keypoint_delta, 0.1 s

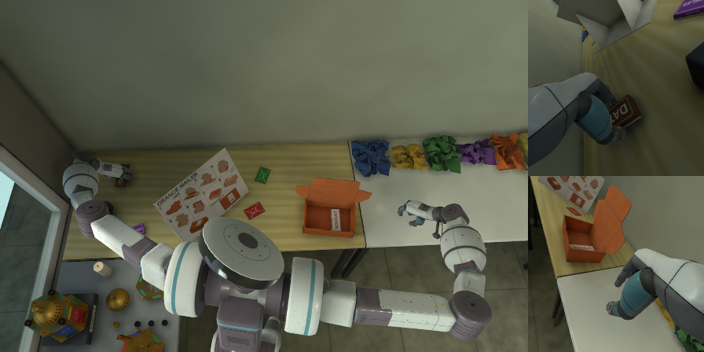R 629 1618 648, -7 100 6, -69 -9 72, 23, tips 22 28 153, 22 88 154, 9 54 93. L -777 1746 941, -1 97 25, -100 0 -3, 50, tips 21 -26 153, 30 -95 155, 6 -97 154. Base. Camera 2578, -1 88 47, 100 1 0

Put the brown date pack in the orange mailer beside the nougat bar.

R500500499t500500500i500500500m500500500 L507472499515500501485500500t500490498i500509498m500503499 B500500500
